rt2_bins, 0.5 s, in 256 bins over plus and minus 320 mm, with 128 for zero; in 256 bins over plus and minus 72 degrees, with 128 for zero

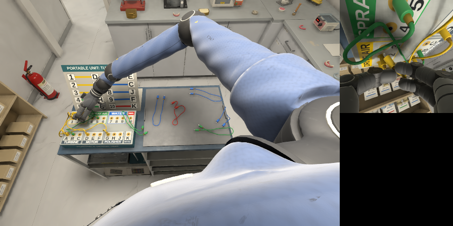R 761 244 109, -9 80 -59, -93 15 34, 0, tips 0 -11 158, 15 6 160, -15 15 159. Base. Head -25 58. Camera 121 -33 898, 47 -22 -85, -43 -90 0

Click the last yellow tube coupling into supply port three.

0 126 126 124 128 128 128 255 128 128 128 128 128 128 128 128 128 128 128 128 128 128
